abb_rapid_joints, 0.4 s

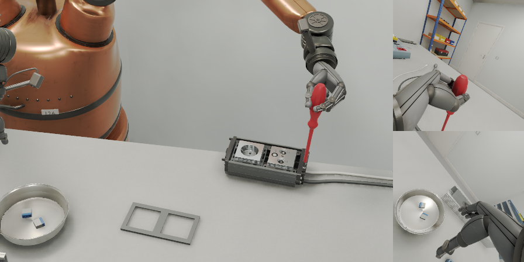R joints -34 57 -4 73 -55 39 66, 595 112 143, 0 0 -100, 100 0 0, 81, tips 13 -10 103, 18 89 104, 3 90 105, -11 90 102. L joints 101 62 80 63 3 30 -6, 428 710 212, 84 -47 -29, -49 -87 -2, 0, tips 18 -30 102, 15 -47 103, 6 -38 50, -9 -36 47. Torso joints 19. Camera 1452 640 987, -76 -12 -64, -16 99 0
T_ROB_R: MoveAbsJ [-33.9,56.7,-3.5,73.0,-54.6,38.9,66.3], vmax, fine, tool0;
T_ROB_R: g_MoveTo 80.6;
T_ROB_R: Set_thumb [12.5,-10.3,103.3];
T_ROB_R: Set_index [17.8,89.0,104.3];
T_ROB_R: Set_middle [3.3,89.6,105.3];
T_ROB_R: Set_ring [-10.6,89.9,102.2];
T_ROB_L: MoveAbsJ [101.2,61.8,80.0,62.9,3.2,30.2,-5.8], vmax, fine, tool0;
T_ROB_L: g_MoveTo 0.0;
T_ROB_L: Set_thumb [18.4,-30.1,102.3];
T_ROB_L: Set_index [14.7,-46.9,103.0];
T_ROB_L: Set_middle [5.6,-38.4,50.5];
T_ROB_L: Set_ring [-8.8,-36.0,47.0];
Set_torso [18.7];

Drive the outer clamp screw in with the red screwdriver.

T_ROB_R: MoveAbsJ [-33.9,56.8,-3.5,72.8,-54.5,39.0,66.2], vmax, fine, tool0;
T_ROB_L: MoveAbsJ [101.2,61.7,79.6,62.7,3.2,30.6,-5.5], vmax, fine, tool0;
T_ROB_L: Set_thumb [18.2,-29.9,102.2];
T_ROB_L: Set_index [14.6,-46.9,103.0];
T_ROB_L: Set_middle [5.7,-38.4,51.5];
